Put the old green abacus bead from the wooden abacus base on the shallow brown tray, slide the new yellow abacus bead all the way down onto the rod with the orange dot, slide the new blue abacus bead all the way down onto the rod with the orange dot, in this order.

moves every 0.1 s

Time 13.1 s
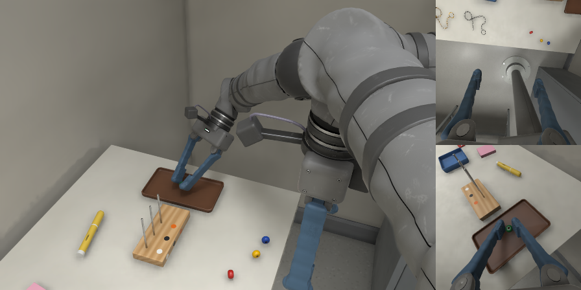C538 R478674433448571452432500574016e538578403 L534606336500600500540500592124e544538253

R500508500
hold
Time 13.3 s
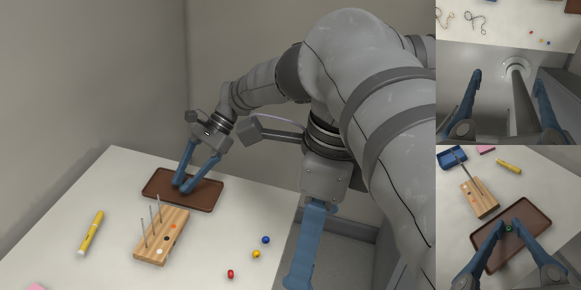C538 R478676433448571452432500574016e538579403 L534606336500600500540500592124e544538253

hold
hold
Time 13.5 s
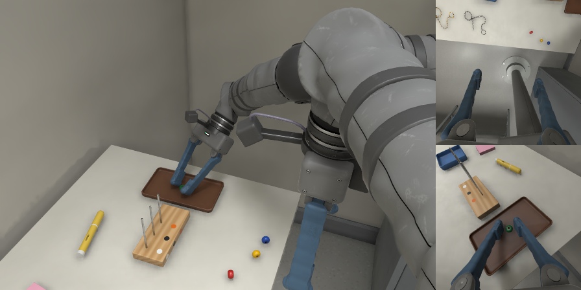C538 R478676433448570452432500574025e538579403 L534606336500600500540500592124e544538253

hold
hold
R502488501497503496509
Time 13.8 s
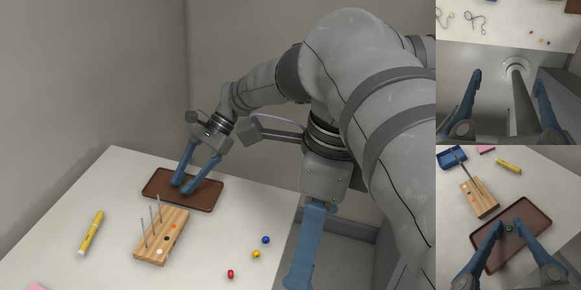C538 R478676433448570452433500574025e538579403 L534606336500600500540500592124e544538253

R506477501494506491500
R514468495487513481500
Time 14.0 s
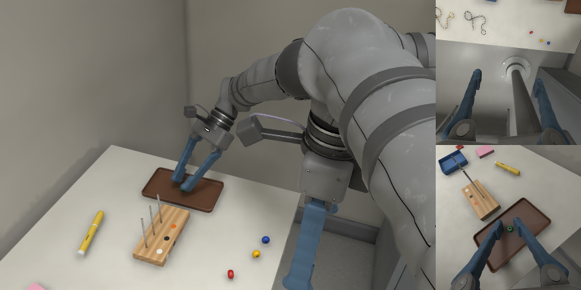C538 R479672433450571451436506576025e538577403 L534606336500600500540500592124e544538253

R524469484481518471500
R532477469476524462500
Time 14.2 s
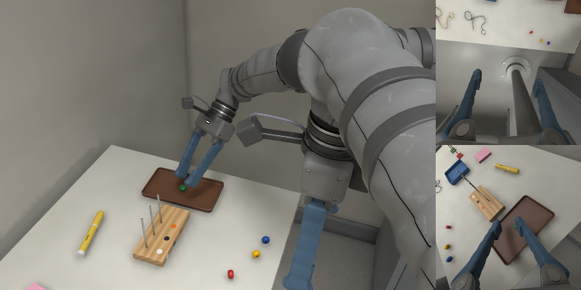C538 R483667431456574449446524581034e538573401 L534606336500600500540500592124e544538253

R539487456474528456500
R543495449476530451500
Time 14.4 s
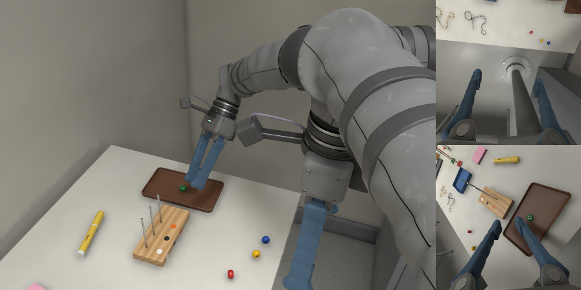C538 R489665424466576445468546583034e538570397 L534606336500600500540500592124e544538254

R545498445478531449500
R546499445482532447500e505497462
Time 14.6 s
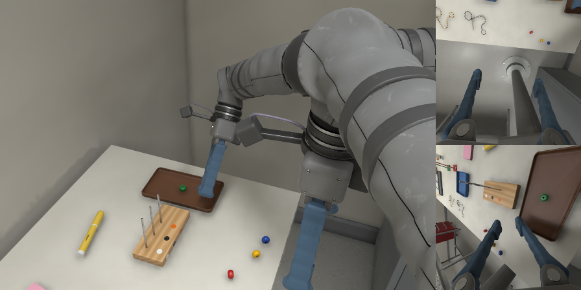C538 R496664416478578441497560580034e538569391 L534606336500600500540500592124e544538254

R547500444485532447500
R547499444489532446500
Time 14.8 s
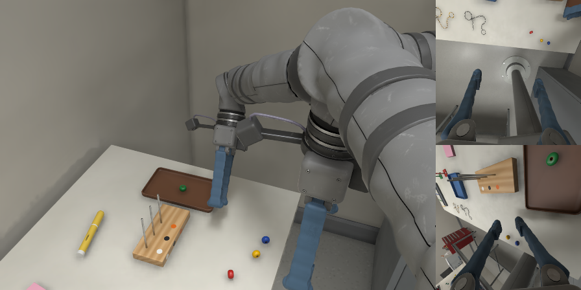C538 R504664407489578439529561574034e539568384 L534606336500600500540500592124e544538254

R546499444491532445500e508501465
R545500445495532445500e507488475
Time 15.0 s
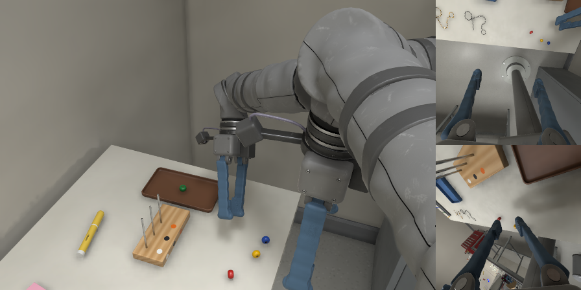C538 R511664398501577437558551564034e541569378 L534606336500600500540500592124e544538254

R543501448498530446500e505479487
R536505457501525453500e502483495
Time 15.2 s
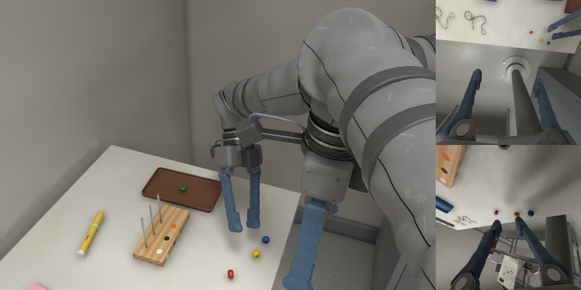C538 R518664391513575435580531552034e542566375 L534606336500600500540500592124e544538254

R528511468502519462500e501496499
R517518481502514472500e499511502
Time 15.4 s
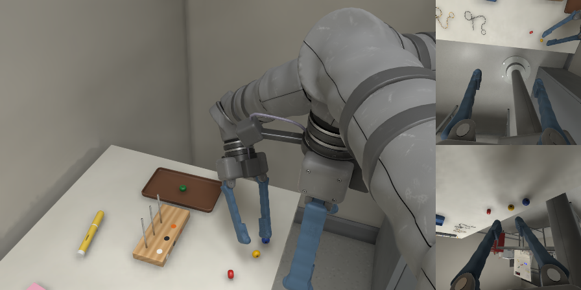C538 R522666386521573435589513543034e542564374 L534606336500600500540500592124e544538254

R509522490501509481500e498519505
R504518496501506489500
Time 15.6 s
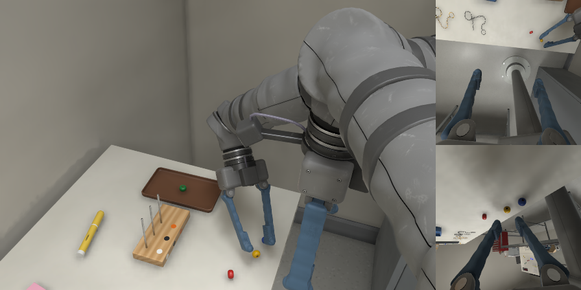C538 R524669384525571435592503539034e542567375 L534606336500600500540500592124e544538253

hold
hold
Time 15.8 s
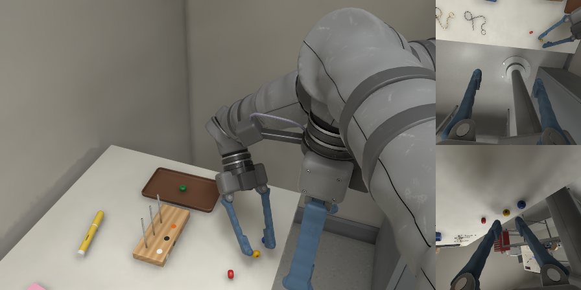C538 R524671384526571434593500537034e542569375 L534606336500600500540500592124e544538253

hold
hold
R500506500500499500491
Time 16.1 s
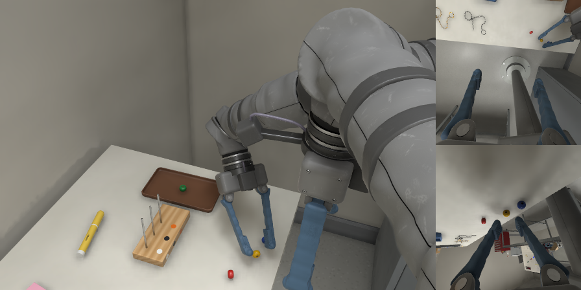C538 R524671384526571434593500537034e542569375 L534606336500600500540500592124e544538253

R499513501
R499517501
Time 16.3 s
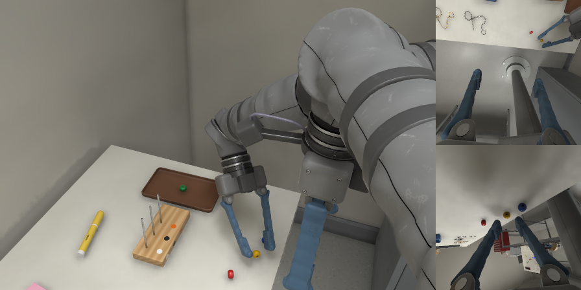C538 R524673384527571435593500538034e542571376 L534606336500600500540500592124e544538253

R500517501
R500511500
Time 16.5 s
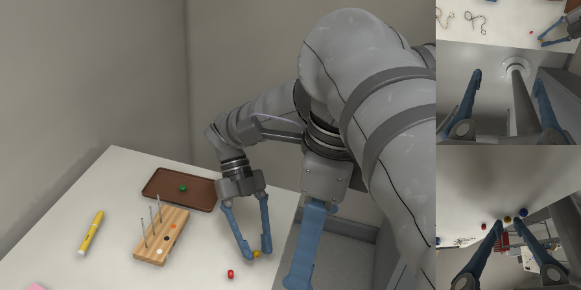C538 R524676384527571435593500538025e542573376 L534606336500600500540500592124e544538253

hold
R500502500
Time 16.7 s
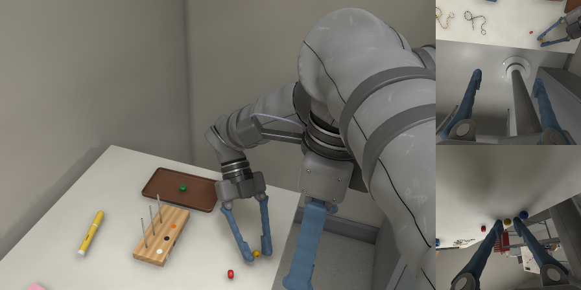C538 R524677384527571435593500538025e541574376 L534606336500600500540500592124e544538253

R500501500
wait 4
R500501500500500500485
hold
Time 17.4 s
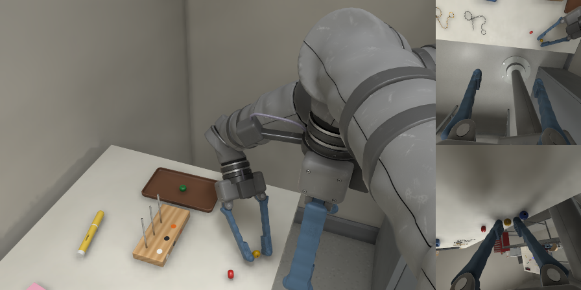C538 R524677384527571435593500538025e542574376 L534606336500600500540500592124e544538253

hold
hold
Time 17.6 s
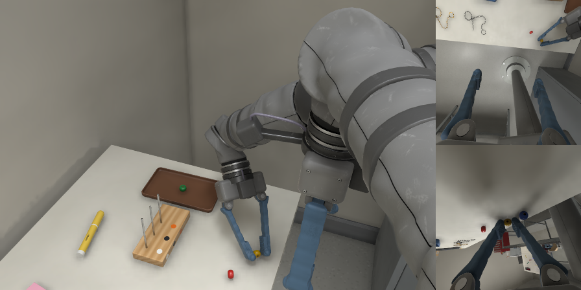C538 R524677384527571435593500538017e542574376 L534606336500600500540500592124e544538253

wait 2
R500496500
R500489500
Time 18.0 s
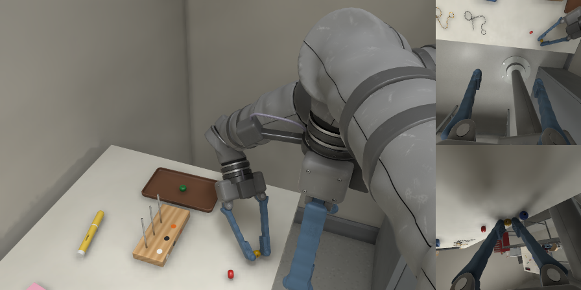C538 R524677384527571435593500538016e542574376 L534606336500600500540500592124e544538253

R500486500
R500489500
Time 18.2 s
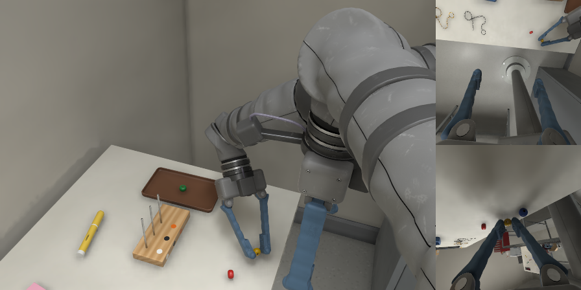C538 R524674384526571435593500538016e542572376 L534606336500600500540500592124e544538253

hold
hold
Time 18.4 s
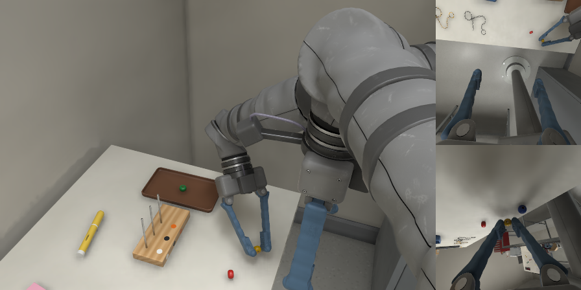C538 R524673384527571435593500538016e542572375 L534606336500600500540500592124e544538253

hold
hold
R495488501499497507500
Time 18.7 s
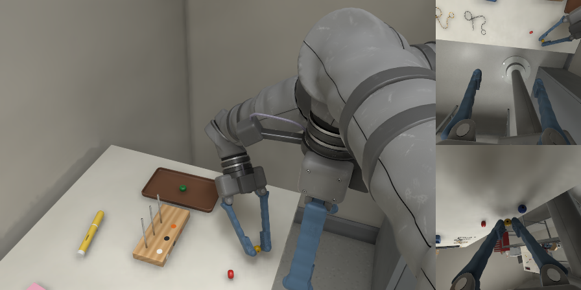C538 R524673384527571435593500538016e542572376 L534606336500600500540500592124e544538253

R490477504498492515500e500474501
R480470509497485528500e501464503
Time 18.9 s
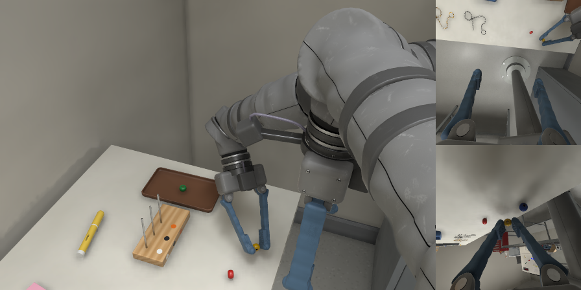C538 R523671385524572435591506540016e542569375 L534606336500600500540500592124e544538253

R471470514497479538500e501462508
R461474519498474546500e500465513
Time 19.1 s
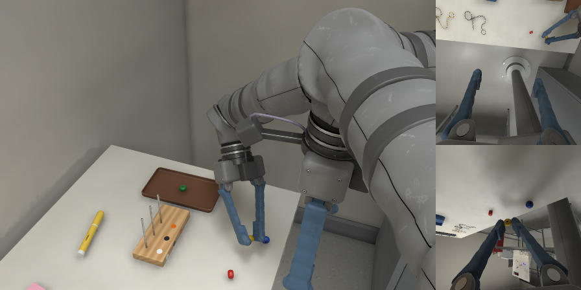C538 R519666386517574435584523549016e542563376 L534606336500600500540500592124e544538253

R455478522500470551500e500469517
R452481525504469554500e500472518
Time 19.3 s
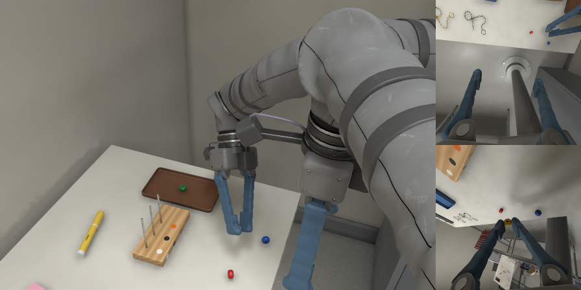C538 R512662389507576436566545560016e542557379 L534606336500600500540500592124e544538253

R450482526507468555500e501475518
R450482526511468555500e502478514
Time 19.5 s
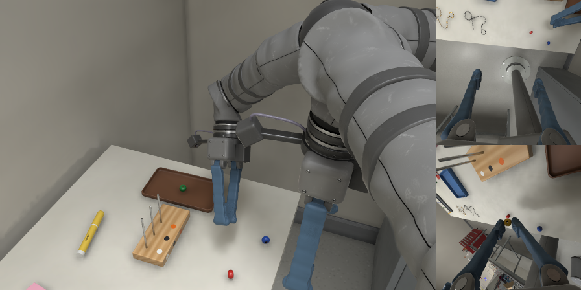C538 R504659393495578437539560570016e542553382 L534606336500600500540500592124e544538253

R450482526515467554500e502481512
R450482525519467552500e502483510
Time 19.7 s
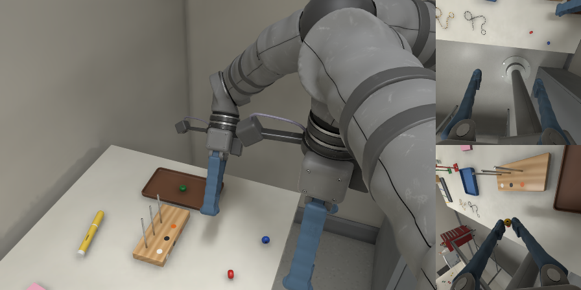C538 R496656397482578440507562578016e542550384 L534606336500600500540500592124e544538253

R451482525522468551500
R453483524524470548500
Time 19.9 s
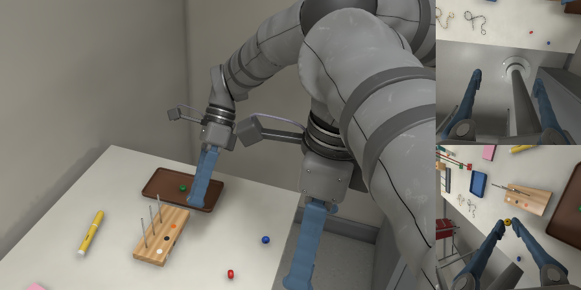C538 R488653401471577443475551582016e542548386 L534606336500600500540500592124e544538253

R458485521524473543500
R465489515521479535500
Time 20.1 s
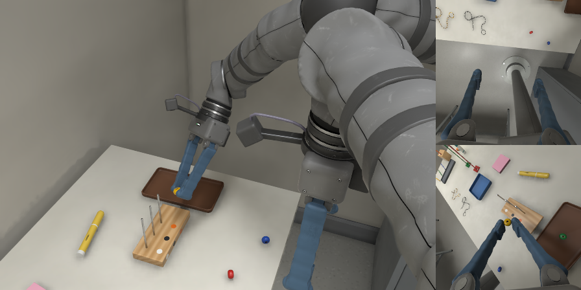C538 R481651404460575447451532581016e542547387 L534606336500600500540500592124e544538253

R472494509517484526500
R478500501513489519500
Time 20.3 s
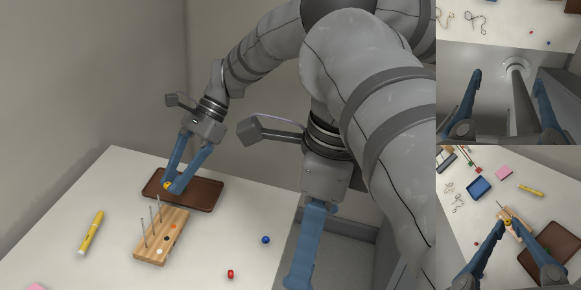C538 R476649406453573450439514578016e542547387 L534606336500600500540500592124e544538253

R482505495510492514500
R488507494
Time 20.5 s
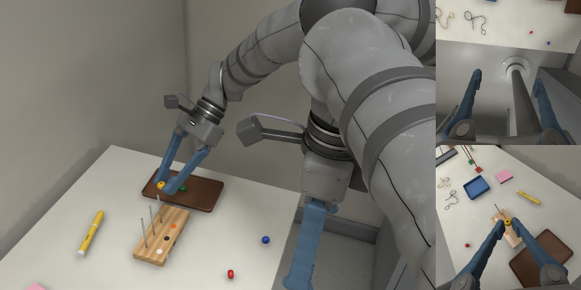C538 R472650406449571452434504575016e542548386 L534606336500600500540500592124e544538253

R494507496
R498505498501499502500
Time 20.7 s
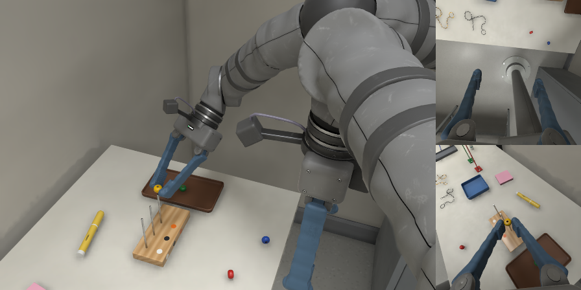C538 R471651405448571452433500574016e542550385 L534606336500600500540500592124e544538254

hold
hold
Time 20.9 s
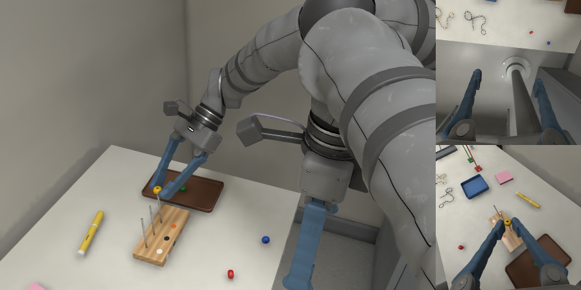C538 R471652405447570452433500574016e542550385 L534606336500600500540500592124e544538254

hold
hold
R500502500
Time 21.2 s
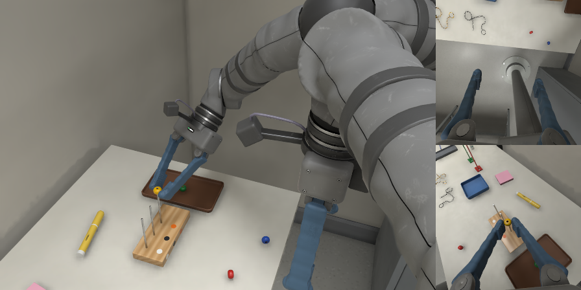C538 R471652404447570452432499574016e542550385 L534606336500600500540500592124e544538253

R500503500
R500504501
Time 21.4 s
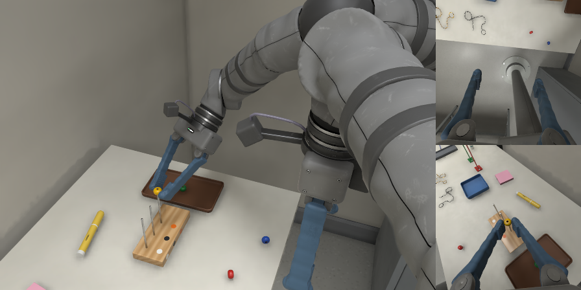C538 R471652405447570452432500574016e542550385 L534606336500600500540500592124e544538253

R500505501
R500506500
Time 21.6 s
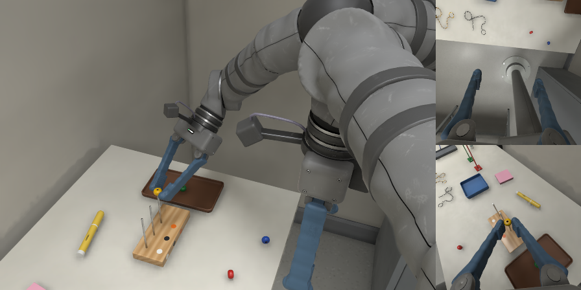C538 R471653405447570452432500574016e541551386 L534606336500600500540500592124e544538253

R500506500
hold
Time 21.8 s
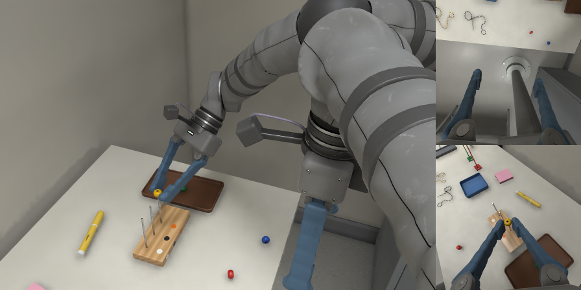C538 R471654405447570452432500574016e541552386 L534606336500600500540500592124e544538253

hold
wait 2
R500504500e500500502
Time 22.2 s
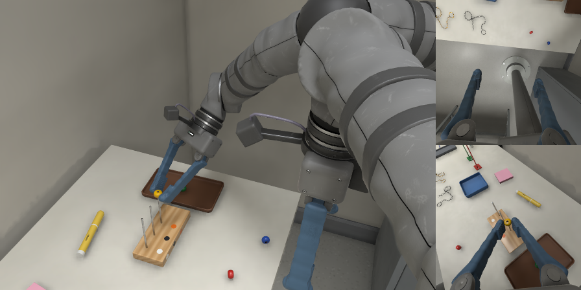C538 R471654405447570452432500574016e541552386 L534606336500600500540500592124e544538253

R500509500e499504503
R500518500e497511505
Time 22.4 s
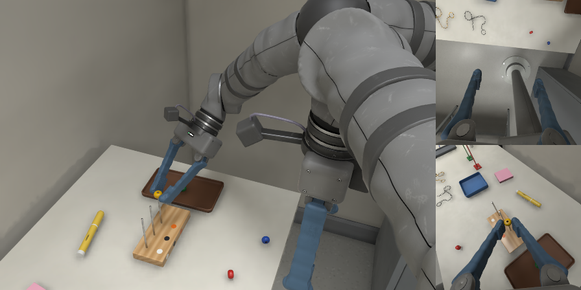C538 R471655405447570452432500574016e541552386 L534606336500600500540500592124e544538253

R500526500e496517505
R500531500e496522506
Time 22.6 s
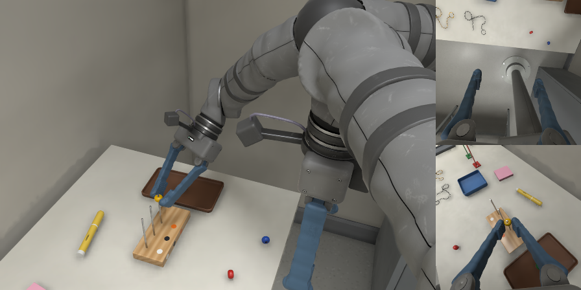C538 R471659405448570452432500574016e540555387 L534606336500600500540500592124e544538253

R500534500
R501533501501501500500e497529500
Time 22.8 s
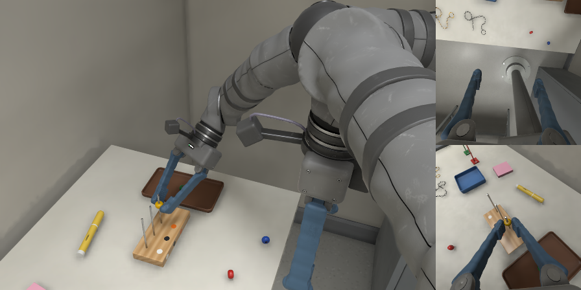C538 R471664405448570452432500574016e540559388 L534606336500600500540500592124e544538253

R500529501501501500510e498530494
R501520500501500500506e499523493
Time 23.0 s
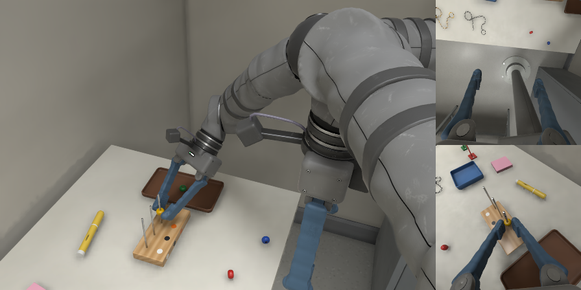C538 R471669405448571452433500574016e539563388 L534606336500600500540500592124e544538253

Re500514495
hold
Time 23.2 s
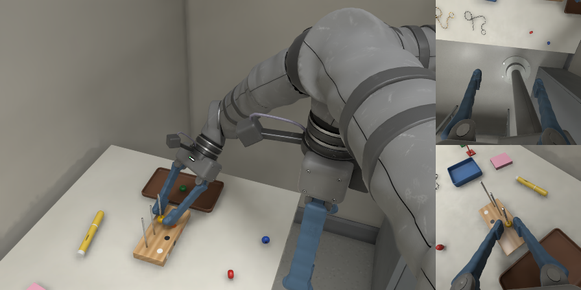C538 R471672405448571452432499574023e539566387 L534606336500600500540500592124e544538253

hold
hold
